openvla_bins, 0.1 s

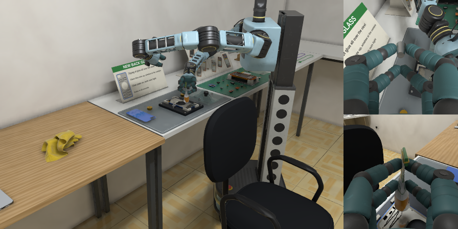R 76 -126 1598, -12 57 -82, -99 -5 10, 0, tips 19 -4 129, 19 9 129, -19 12 129, -19 -10 129. L -68 -270 1618, 34 9 94, 89 29 -35, 10, tips 18 13 130, 19 -13 130, -19 -6 131, -19 5 131. Base. Camera 685, 0 -90 -43

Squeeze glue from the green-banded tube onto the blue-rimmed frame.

127 128 127 128 128 128 0 128 128 128 128 128 128 128 128 128 128 128 128 128 128 128 128 128 128 0 128 128 128 128 128 128 128 128 128 128 128 128 128 128 128
